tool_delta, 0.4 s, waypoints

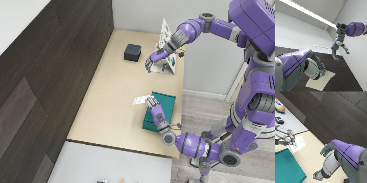R 118 842 886, 0 100 0, -100 0 -8, 64, tips 15 8 125, 21 87 126, 4 87 126, -12 87 122. L 87 920 730, -38 18 91, 26 96 -8, 0, tips 15 -40 123, 21 -50 125, 4 -54 125, -12 -59 121. Base. Camera 1147, 1 76 65, 100 -1 0

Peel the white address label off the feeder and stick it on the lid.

R500494519502499492501t500500500i500500500m500500500r500500500 L508506501500501495501t502492497i499507496m500501499r500500500
